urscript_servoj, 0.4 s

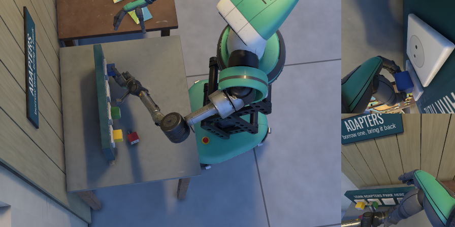R joints 60 48 -43 120 -117 62 -102, 490 -29 412, 3 74 -67, 100 -1 3, 96, tips 15 -12 123, 21 106 124, 4 106 125, -13 107 122, -28 104 102. L joints 75 36 -112 85 20 -9 -115, 581 28 97, 71 -70 0, 4 4 100, 42, tips 12 -16 124, 24 -72 126, 7 -73 126, -10 -43 56, -22 -42 51. Torso joints 332. Base. Camera 251 910 2073, 2 -33 -94, -99 -10 2
servoj([1.0475, 0.8291, -0.7587, 2.0932, -2.0419, 1.0830, -1.7783]) # right
rq_move(0) # right
set_thumb([0.015, -0.012, 0.123]) # right
set_index([0.021, 0.106, 0.124]) # right
set_middle([0.004, 0.106, 0.125]) # right
set_ring([-0.013, 0.107, 0.122]) # right
set_little([-0.028, 0.104, 0.102]) # right
servoj([1.3040, 0.6227, -1.9488, 1.4829, 0.3487, -0.1502, -2.0007]) # left
rq_move(144) # left
set_thumb([0.012, -0.016, 0.124]) # left
set_index([0.024, -0.072, 0.126]) # left
set_middle([0.007, -0.073, 0.126]) # left
set_ring([-0.010, -0.043, 0.056]) # left
set_little([-0.022, -0.042, 0.051]) # left
set_torso([0.332])
set_base([0.000, 0.000, 0.0000])

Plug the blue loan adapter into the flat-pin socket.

servoj([1.0480, 0.8290, -0.7589, 2.0948, -2.0430, 1.0840, -1.7767]) # right
servoj([1.2731, 0.6645, -1.9156, 1.5432, 0.3111, -0.1826, -2.0044]) # left
rq_move(129) # left
set_thumb([0.013, -0.013, 0.124]) # left
set_index([0.024, -0.075, 0.126]) # left
set_middle([0.007, -0.076, 0.126]) # left
set_ring([-0.010, -0.043, 0.055]) # left
set_base([0.000, 0.000, 0.0001])
